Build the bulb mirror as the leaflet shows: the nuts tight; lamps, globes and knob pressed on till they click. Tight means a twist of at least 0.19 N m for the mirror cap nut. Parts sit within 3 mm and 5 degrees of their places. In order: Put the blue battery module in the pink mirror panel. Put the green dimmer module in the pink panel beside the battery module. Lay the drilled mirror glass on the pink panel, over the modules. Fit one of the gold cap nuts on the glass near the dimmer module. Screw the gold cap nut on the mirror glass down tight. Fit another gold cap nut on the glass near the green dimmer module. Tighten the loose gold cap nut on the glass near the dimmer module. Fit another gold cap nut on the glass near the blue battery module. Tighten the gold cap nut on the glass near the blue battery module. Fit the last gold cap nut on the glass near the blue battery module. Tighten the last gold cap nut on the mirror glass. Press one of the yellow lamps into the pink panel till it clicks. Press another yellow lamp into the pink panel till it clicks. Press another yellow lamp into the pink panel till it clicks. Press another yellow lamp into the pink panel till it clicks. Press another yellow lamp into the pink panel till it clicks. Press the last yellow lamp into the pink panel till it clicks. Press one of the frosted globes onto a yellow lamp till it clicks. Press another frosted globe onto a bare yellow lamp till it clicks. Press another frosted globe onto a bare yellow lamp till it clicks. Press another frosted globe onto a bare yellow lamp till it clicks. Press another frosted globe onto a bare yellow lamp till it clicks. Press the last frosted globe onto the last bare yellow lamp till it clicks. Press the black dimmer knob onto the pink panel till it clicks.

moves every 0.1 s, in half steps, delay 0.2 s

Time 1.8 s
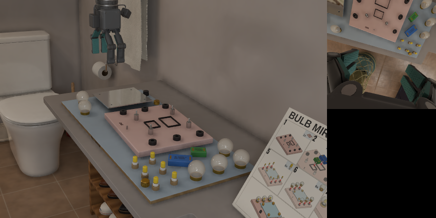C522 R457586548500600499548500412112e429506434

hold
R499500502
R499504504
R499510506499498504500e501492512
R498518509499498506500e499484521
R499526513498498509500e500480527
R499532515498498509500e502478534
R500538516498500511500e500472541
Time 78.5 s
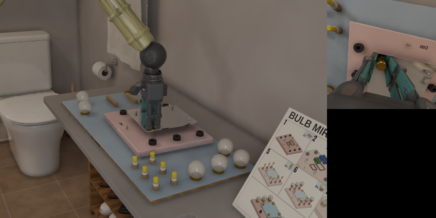C522 R490645570500600499446501584032e410498580

R500498500502390500500
R500498500500390500500
R500500500500390500500e539480423
R500500502500390502500
R500498500500390502500
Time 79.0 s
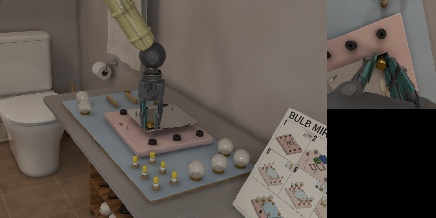C522 R490646570500600499400500497032e420490560

R500498500500390500500e537490423
R500498498500392500500
R498498500500390500500
R498500500500390500500
R500500500500392500500
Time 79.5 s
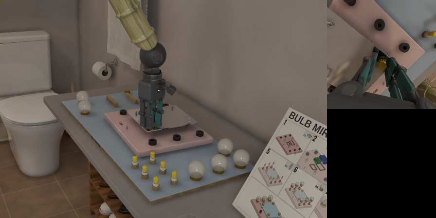C522 R490645570500600499451499413032e429488540

R500498500500390500500e539510421
R500498500500390500500
R500500500500392500500
R498500500500392502500
R500500500500392500500
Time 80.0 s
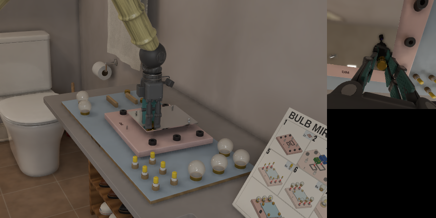C522 R490645570500600499549499413032e439491520

R500500500500392500500e537532421
R498500500500390500500
R500500500500390500500
R500498500500392500500
R500498500500392500500e533546430
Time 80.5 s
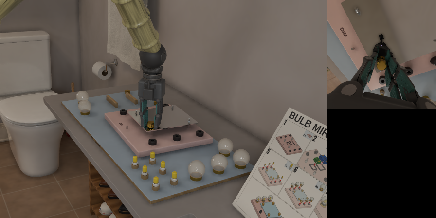C522 R490646570500600499600500496032e448500500

R498500500500390500500
R500500500500390500500
R500500500500390500500e524550447
R500500500500390500500
R498500500500410500500
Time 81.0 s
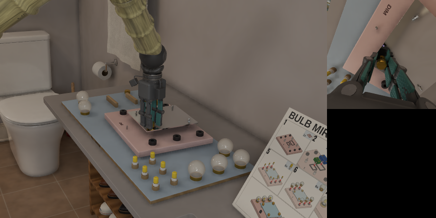C522 R490646570500600499556501583032e456512483

R499498502500454500500
hold
R498498500
hold
R500500500
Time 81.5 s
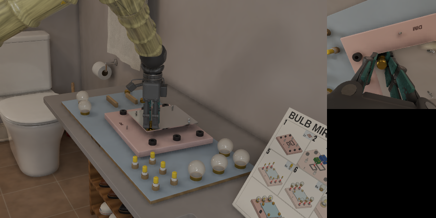C522 R490646570500600499507501600032e458516479

hold
hold
hold
R500500500
hold
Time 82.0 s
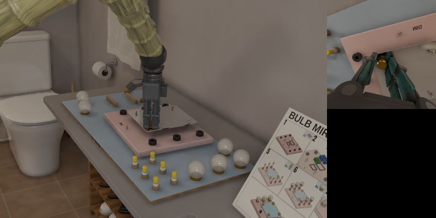C522 R490646570500600499508501600032e458516479

hold
R499500502500500500482
hold
hold
hold
R502498500500504500500
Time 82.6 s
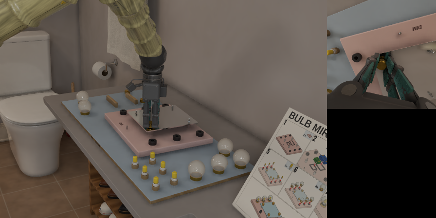C522 R490646570500600499508501600021e458516479

R500498500500542500492e496490509
R500498500500586500500
R502498500500608500500
R500498500500614498500e475452551
R500498500500614498500
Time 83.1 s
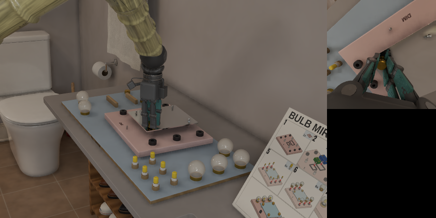C522 R490646570499600499547501588020e457514482

R500500500500614500500
R500500502498612500500
R500500502498612499500
R500500502498612499500e465458576
R500500502498614500500
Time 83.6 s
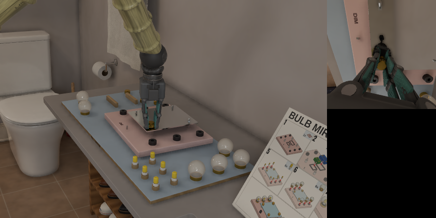C522 R490646570500600500600500493020e448499501

R500500502500612500500
R500500502498614499500
R500500502498612500500
R500500502498612500500
R500500502498612499500e462486581
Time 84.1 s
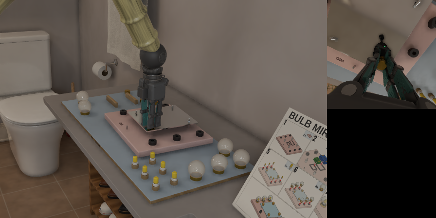C522 R490646570499600499553500415020e440492517

R500500502498614499500
R499500502500612500500
R499502502500612500500
R499502502498614500500
R499502502498614500500
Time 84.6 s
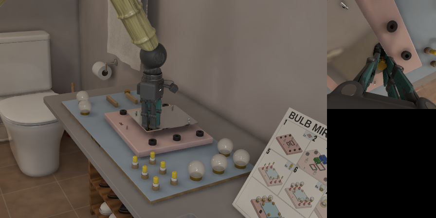C522 R490646570499600500444500417020e429488541

R499502502498614500500
R499502502498612500500e462514581
R499502502498612500500
R499502502498612500500
R499502502498612500500
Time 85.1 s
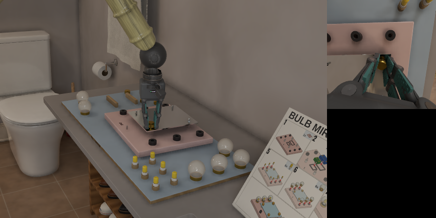C522 R490645570500600500400500507020e419491562

R499502502498612500500e461534579
R499504502498612500500
R498504500498612500500
R498504500498612500500
R498504500498606500500
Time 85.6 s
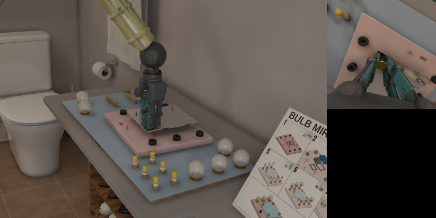C522 R490645570500600500447500585020e410498578

R499504502498570500500
hold
hold
hold
R498504500500500500511
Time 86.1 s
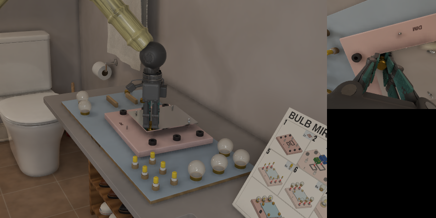C522 R490645570500600499508501600020e404506591

hold
R498502500
hold
R500498498498478500500
R500500498498434500500
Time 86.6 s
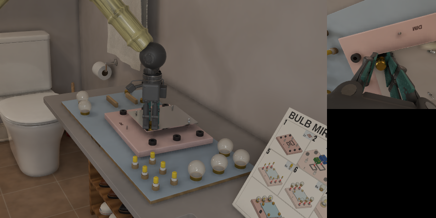C522 R490646570500600499508500600032e404506591

R500500498500400502500
R500498498500390502500
R500498500500388500500
R499498504502386500500
R499498502502388501500
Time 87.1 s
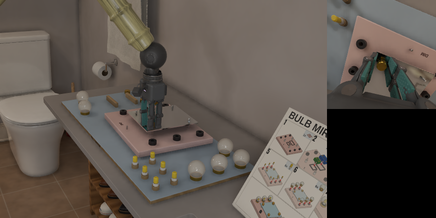C522 R490646570500600498431501573032e411498578

R500498498500388502500
R500498500500386500500e539476421
R500498502500386500500
R500498500500388500500
R500500500500390500500
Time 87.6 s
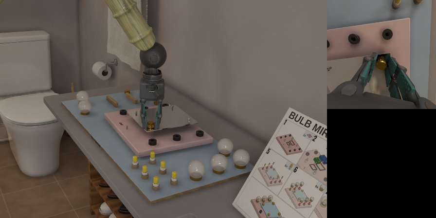C522 R490646570500600499403500476032e421490557

R500500500500388500500
R500498500500388502500e540496418
R498498500500388502500
R500500500500388500500
R500500500500390500500
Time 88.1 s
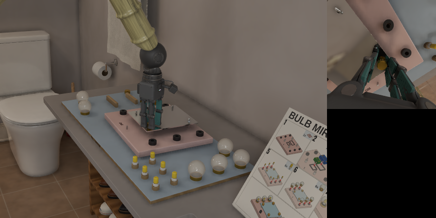C522 R490646570500600499473499404032e431489537

R498498500500388500500e540512416
R500498500500388500500
R500500498500388502500
R500500500500390502500
R500498500500390500500
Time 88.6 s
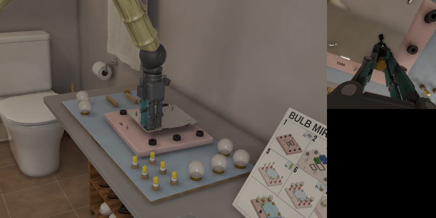C522 R490646570500600499569499428032e441492516

R500498500500388500500
R498500500500388500500e537542421
R500500498500388500500
R500500500500388500500
R499498502500388502500
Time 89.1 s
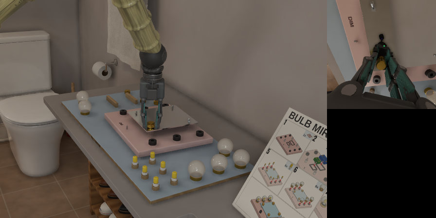C522 R490646570500600499597500524032e450502496

R499498502500386500500e528552438
R500500498500388500500
R500500498500388500500
R500498502500410500500
R499498502500452500500
